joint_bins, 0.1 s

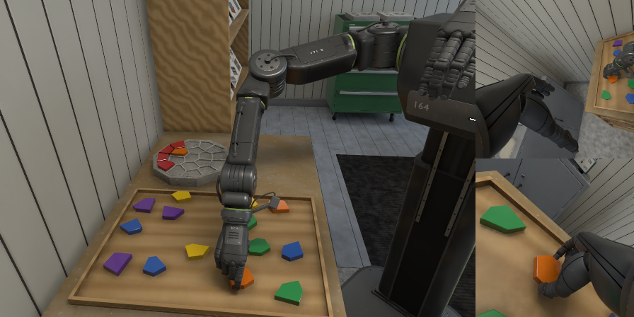R joints 82 34 -117 72 96 -21 -4, 622 -159 22, 0 0 -100, 75 66 0, 29, tips 13 9 105, 12 66 105, 6 37 59, -8 34 53, -18 33 48. L joints 155 30 -113 121 106 -71 84, 409 43 440, 0 0 -100, -100 0 0, 81, tips 13 10 103, 18 -89 104, 3 -90 105, -11 -90 102, -24 -88 86. Torso joints 765. Base. Camera 925 204 586, -55 -66 -51, -76 65 -1

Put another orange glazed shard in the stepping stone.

132 129 125 131 129 128 130 46 128 128 128 128 128 128 128 128 127 128 128 128 128 128 128 128 128 128 128 128 128 128 255 128 128 128 128 128 128 128 128 128 128 128 128 128 128 128 127 128 128 128
